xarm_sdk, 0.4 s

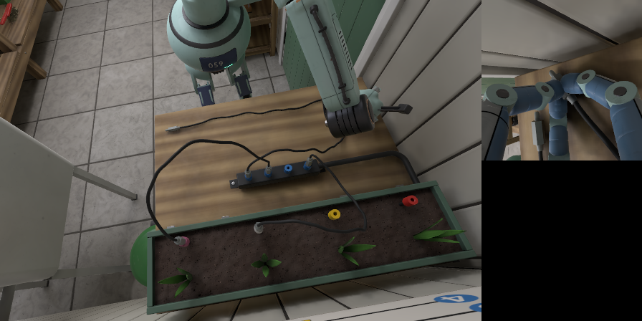R 448 349 795, -41 66 -63, 34 -54 -77, 2, tips 0 -5 142, 11 2 144, -10 1 144. Base. Camera 747 -68 1353, -40 4 -92, 28 96 -8
arm.set_servo_cartesian([448.3, 349.3, 795.0, -129.3, -0.1, 32.0])
arm.set_gripper_position(11)
arm.move_thumb(0.0, -5.5, 141.9)
arm.move_index(10.6, 1.5, 143.9)
arm.move_middle(-10.4, 1.5, 144.2)
base.move(0.0, 0.0, 0.0)

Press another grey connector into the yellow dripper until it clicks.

arm.set_servo_cartesian([449.0, 341.5, 821.8, -129.8, -0.1, 32.3])
arm.set_gripper_position(72)
arm.move_thumb(0.0, 6.1, 134.4)
arm.move_index(-16.4, -7.4, 124.9)
arm.move_middle(16.6, -7.9, 124.7)
base.move(-0.1, 0.0, 0.0)
